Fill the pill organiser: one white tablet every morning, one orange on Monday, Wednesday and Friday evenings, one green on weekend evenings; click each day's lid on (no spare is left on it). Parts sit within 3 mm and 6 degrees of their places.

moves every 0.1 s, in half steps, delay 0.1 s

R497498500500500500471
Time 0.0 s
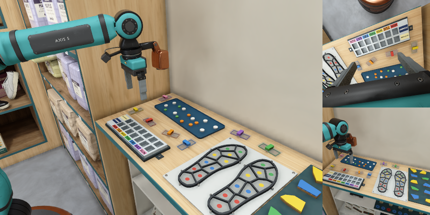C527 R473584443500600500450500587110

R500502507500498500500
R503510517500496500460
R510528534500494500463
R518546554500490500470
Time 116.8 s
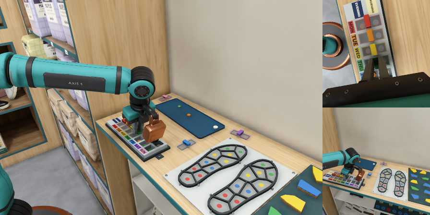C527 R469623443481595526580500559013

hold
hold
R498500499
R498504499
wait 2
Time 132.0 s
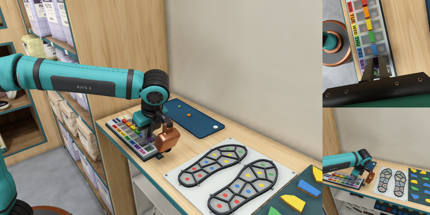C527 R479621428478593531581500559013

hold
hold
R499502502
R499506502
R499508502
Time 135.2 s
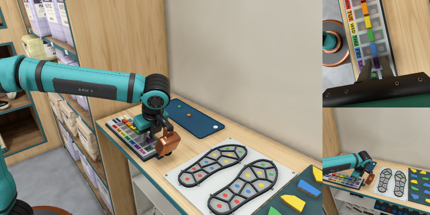C527 R479623429478593531581500559026

R500464522500498500500
R503456556500490500500
R506458592502484501500
R508468621502480501500
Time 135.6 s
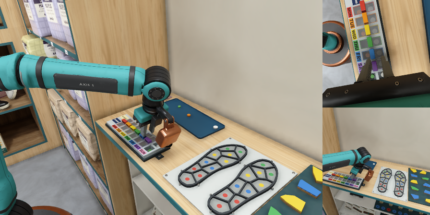C527 R480617437476593529578500563026

R510480632503478502540
R508490635503478502540
R510496636503480502540
R510500636503482502540
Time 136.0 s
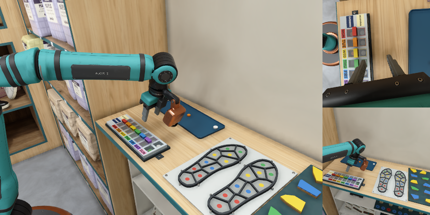C527 R482615460471592527569500573071

R511502635503482502536
R511504635503480502500
R510506636503480502500
R510510636503480502500
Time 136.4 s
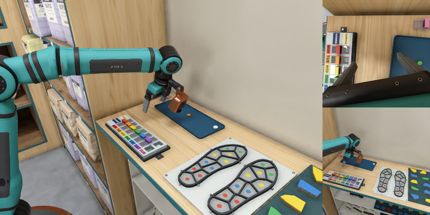C527 R485616485467591524559500581107

R511512635503480502500
R511514625503480502500
R510518612503482502500
R504520581503486502500
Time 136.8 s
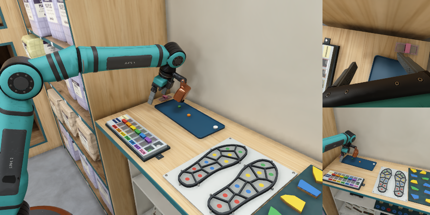C527 R487618507462590521549500587107

R502520550
R500510522
hold
R500498500500500500500
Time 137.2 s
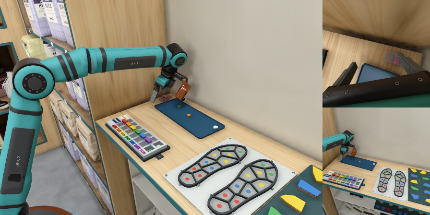C527 R487621514461590520546500589107

R498498499
hold
hold
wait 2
R500498497
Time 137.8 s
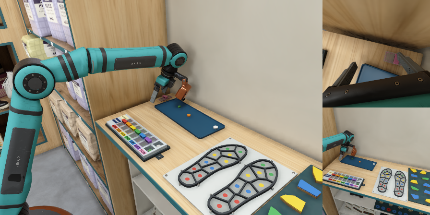C527 R487621514461590520546500589107

hold
hold
hold
R498506499
R498516499
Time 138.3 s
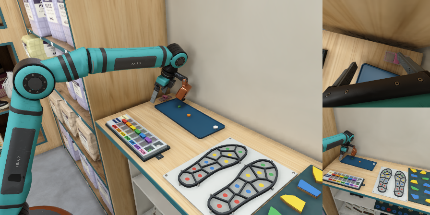C527 R487622514461590520546500589107

R498522499
R498518499
hold
R500502497
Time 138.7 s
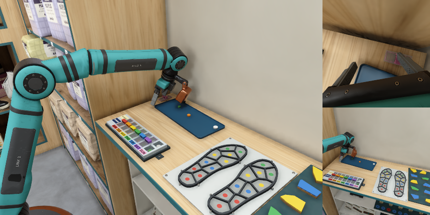C527 R487625514461590520546500589108

R504502491
R511502481
R516502474
R517502473
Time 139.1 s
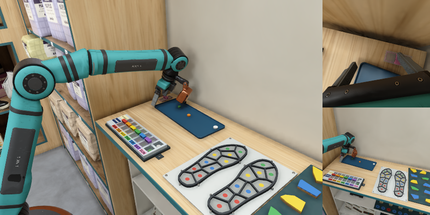C527 R489625512461590521545499589108

R511502481
R505500489
R501494496
R498484499
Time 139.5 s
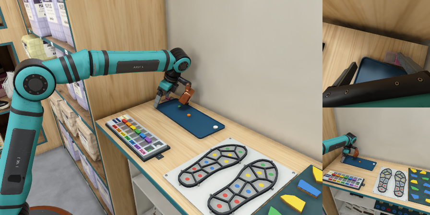C527 R491625509461590521545499589107

R498474499
R497468500
R498476499
hold
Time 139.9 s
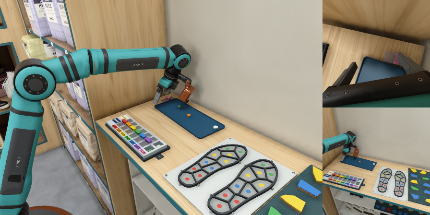C527 R491621509461590520546500589107

hold
hold
R499496504500506500466
R501498513500516497460
R511500530496538495460
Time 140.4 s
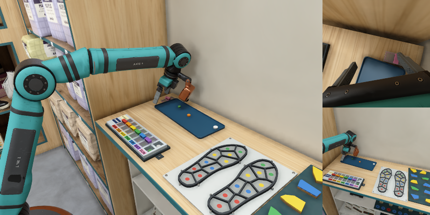C527 R491620510461590520547500588093

R520502545494556491460
R530506555494562491462
R533508555495554494500
R527512541498536496500
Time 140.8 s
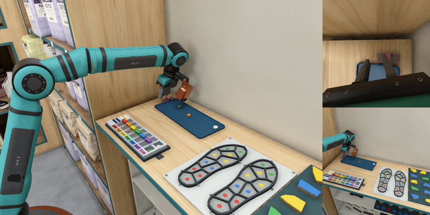C527 R495621518473592528572500569026

R518512527
R506506512501506498500
hold
R500498500
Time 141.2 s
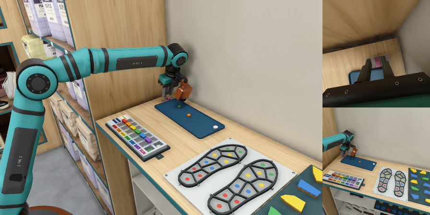C527 R498624523478593530580500560026

hold
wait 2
R500506497
R500514497
R500518497
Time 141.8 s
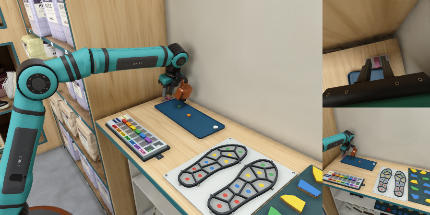C527 R498624523478593530580500560026

R498514499
R498508499
R498504499
hold
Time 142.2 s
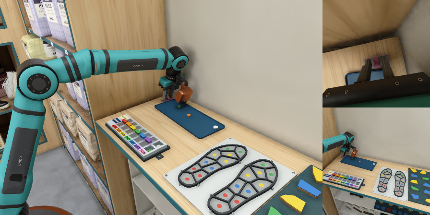C527 R499627522478593530580500560026

R498498499500500500474
hold
hold
hold
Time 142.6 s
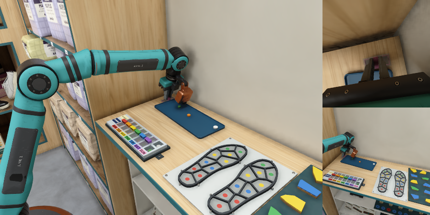C527 R499627522478593530580500560013

R497494498
R497482491
R494466477
R490454444
R485450409
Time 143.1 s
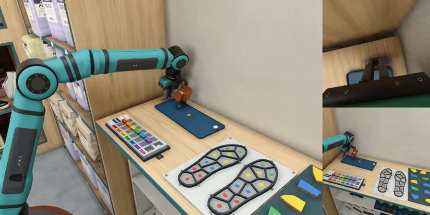C527 R498624520478593530580500560013

R483458381
R481468370
R482480368
R481484367
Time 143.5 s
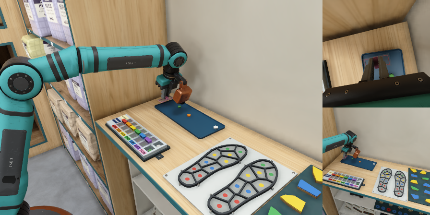C527 R495617500478593531580500560013

R481486367
R478488367
R480492369
R481494367
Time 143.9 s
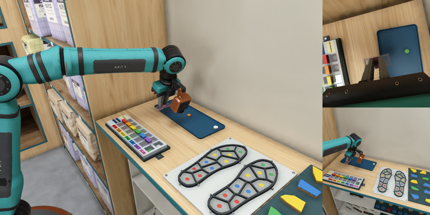C527 R492615476478592531580499560013

R481494367
R481496367
R480496369
R480500369
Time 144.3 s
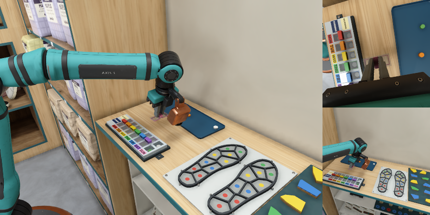C527 R489615452478592531580499560013

R478502370
R481508377
R486516395
R488524419
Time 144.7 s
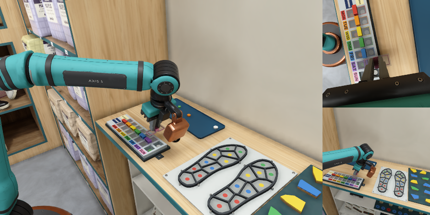C527 R486616429478592531580499560013

R492526453
R494524481
R497514498498502499500
hold
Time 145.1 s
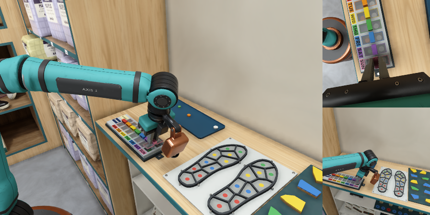C527 R484621421478593530580500560013

R497498500
R497498500500500500500
hold
hold
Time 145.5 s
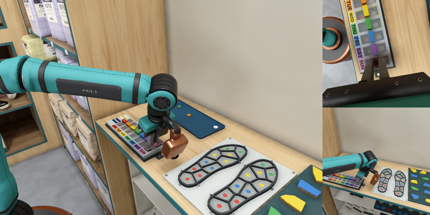C527 R484621421478593530581500559013

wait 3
R498498503
hold
hold
R497496500
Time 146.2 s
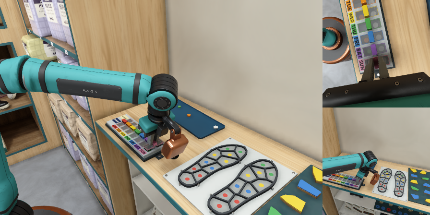C527 R485621421478593530581500559013

hold
R498498499
R498504499
R498508499
R497510500
R497510500
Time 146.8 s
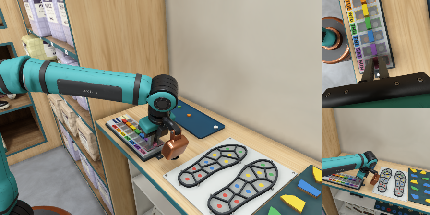C527 R485623421478593530581500559013

R496514502
R495516504
R495524504
R494528505
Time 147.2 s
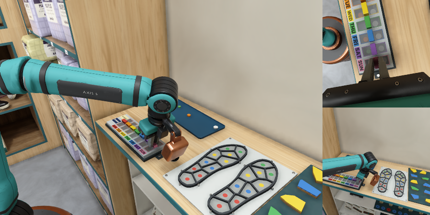C527 R485623421478593530581499559013

hold
R495520504
R496508502
R496500502
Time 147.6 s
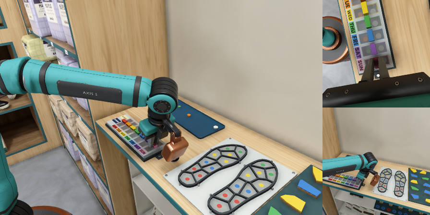C527 R485624421478593531581499559013

R497494500
R497490500
hold
hold
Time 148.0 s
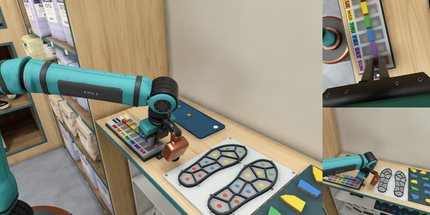C527 R485623421478593530581500559013

hold
hold
R497500500
R496504502
R496504502
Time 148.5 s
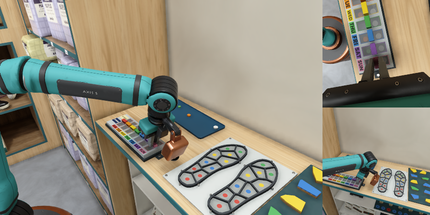C527 R485623421478593530581500559013

hold
hold
R497498500499500502513
hold
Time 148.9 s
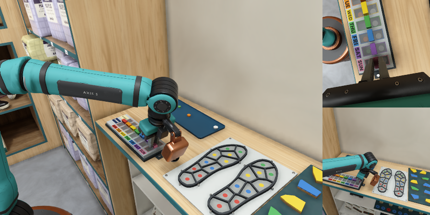C527 R485624421478593530581500559023

hold
hold
R497494500500500500505
R496482502
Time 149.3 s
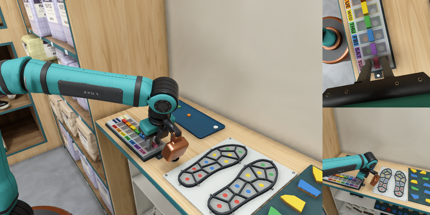C527 R485624421477593530581500559031

R494462501501500498504
R486428500
R477402498500500500505
R465384498
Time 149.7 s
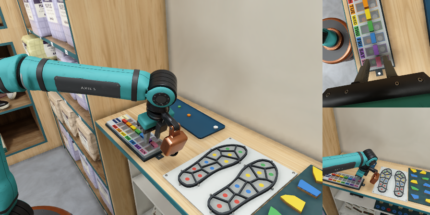C527 R483613421478593530581500559040

R456384496498500499500
R450390494
R452404496
R463428496
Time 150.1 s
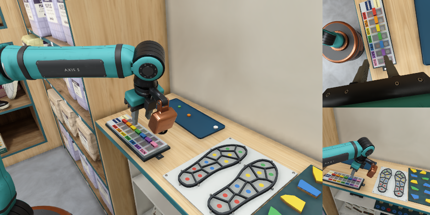C527 R475594420479593530581500559040

R476452500
R486474500
hold
hold
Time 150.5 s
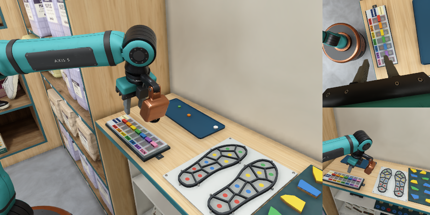C527 R472588420479593530581500559040

hold
hold
hold
hold
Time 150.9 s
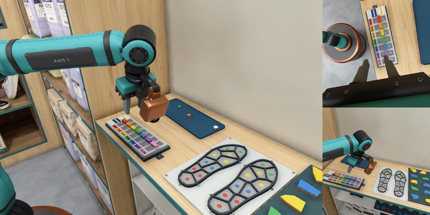C527 R472588420478593530581500559040

hold
hold
hold
hold
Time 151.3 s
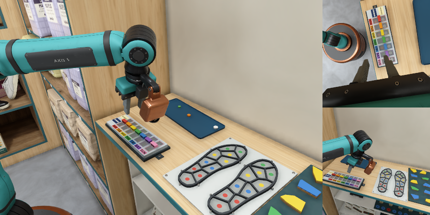C527 R472588420478593530581500559040

done
